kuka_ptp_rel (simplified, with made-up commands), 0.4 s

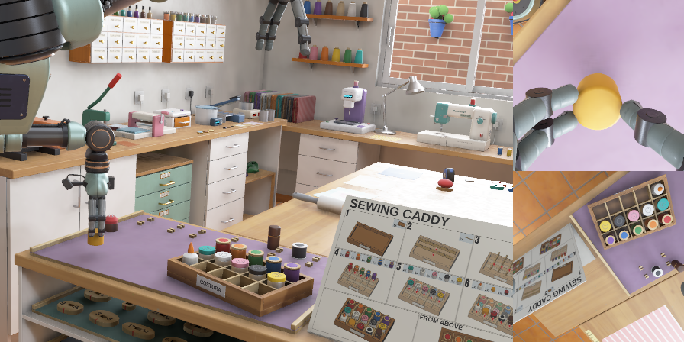R joints 106 -22 11 6 -115 -66, 624 4 1413, 0 0 -100, 0 100 0, 126, tips 0 -75 146, 12 74 147, -12 74 147. L joints -7 40 99 39 -90 -99, 388 432 924, 0 0 -100, 26 97 0, 32, tips 0 26 145, 12 -23 146, -12 -24 147. Torso joints 882. Base. Camera -94 -1088 1436, 52 83 -21, 86 -51 7

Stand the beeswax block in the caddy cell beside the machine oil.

R: PTP_REL {A1 0.05, A2 -0.08, A3 0.02, A4 0.01, A5 -0.05, A6 0.08}
L: PTP_REL {A1 12.14, A2 -13.36, A3 -2.23, A4 -12.45, A5 -11.21, A6 -4.80}
L: GRIP(17.0)
